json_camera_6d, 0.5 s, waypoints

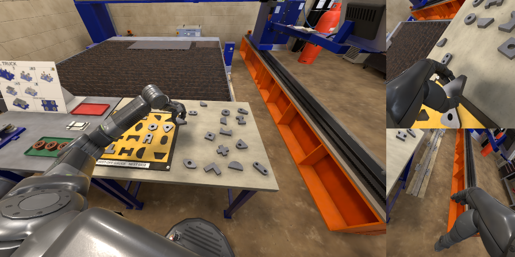R 491 158 295, 1 69 73, 34 -69 64, 96, tips 15 -12 123, 21 106 124, 4 106 125, -13 107 122, -28 104 102. L -74 -42 677, 1 69 73, -54 62 -57, 35, tips 15 -22 124, 24 -72 126, 7 -72 125, -10 -43 56, -22 -42 50. Base. Head 20 45. Camera 1391, -1 -68 -73
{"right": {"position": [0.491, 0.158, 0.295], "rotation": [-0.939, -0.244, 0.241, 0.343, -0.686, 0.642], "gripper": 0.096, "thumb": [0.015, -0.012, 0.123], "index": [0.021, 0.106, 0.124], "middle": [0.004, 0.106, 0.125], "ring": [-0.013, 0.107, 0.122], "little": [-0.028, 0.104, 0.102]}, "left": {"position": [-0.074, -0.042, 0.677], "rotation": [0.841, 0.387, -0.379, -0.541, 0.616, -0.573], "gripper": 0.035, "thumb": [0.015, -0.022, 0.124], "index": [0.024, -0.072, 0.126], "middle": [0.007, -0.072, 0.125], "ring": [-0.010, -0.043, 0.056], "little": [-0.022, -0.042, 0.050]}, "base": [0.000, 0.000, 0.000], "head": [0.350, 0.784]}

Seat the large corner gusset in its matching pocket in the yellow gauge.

{"right": {"position": [0.491, 0.158, 0.295], "rotation": [-0.939, -0.244, 0.241, 0.343, -0.686, 0.641], "gripper": 0.096, "thumb": [0.015, -0.012, 0.123], "index": [0.021, 0.106, 0.124], "middle": [0.004, 0.106, 0.125], "ring": [-0.013, 0.107, 0.122], "little": [-0.028, 0.104, 0.102]}, "left": {"position": [-0.100, -0.067, 0.700], "rotation": [1.000, -0.010, -0.008, 0.002, 0.728, -0.685], "gripper": 0.020, "thumb": [0.016, -0.037, 0.121], "index": [0.023, -0.064, 0.124], "middle": [0.006, -0.064, 0.123], "ring": [-0.010, -0.043, 0.056], "little": [-0.021, -0.041, 0.051]}, "base": [0.000, 0.000, 0.000], "head": [0.350, 0.784]}
